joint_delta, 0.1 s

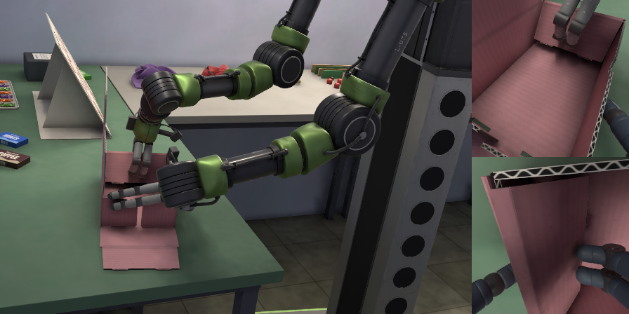R joints -25 15 75 -39 -98 -61, 549 -86 33, 20 2 -98, 4 100 3, 46, tips 0 -32 129, 12 32 131, -12 31 130. L joints 8 11 67 56 -110 -5, 520 82 55, 34 -77 -54, -92 -38 -4, 126, tips 0 59 146, 12 -106 125, -12 -103 128. Torso joints 688. Base. Camera 704 1233 650, -27 -88 -38, -96 24 13

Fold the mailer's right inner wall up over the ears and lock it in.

R502520439496511509499t500500500i500498499m500500500 L501512473507493507500t500498500i500505505m500501501 B500500500
